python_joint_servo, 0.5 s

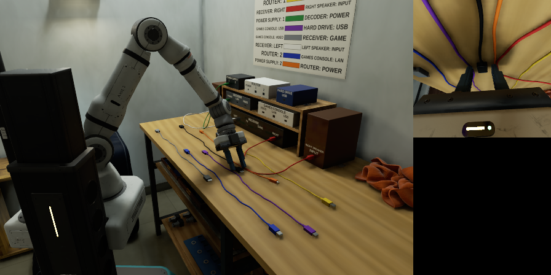R joints 61 28 117 -51 48 129, 171 -472 19, -50 -29 -82, 49 -87 1, 36. Torso joints 353. Base. Camera -763 -423 491, 93 6 -36, 5 -100 -3
arm.servo_j([1.073, 0.482, 2.039, -0.891, 0.831, 2.244])
arm.gripper.move(0.036)
torso.move(0.353)
base.move(0.000, 0.000, 0.000)

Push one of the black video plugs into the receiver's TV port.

arm.servo_j([1.072, 0.483, 2.040, -0.893, 0.829, 2.247])
arm.gripper.move(0.000)
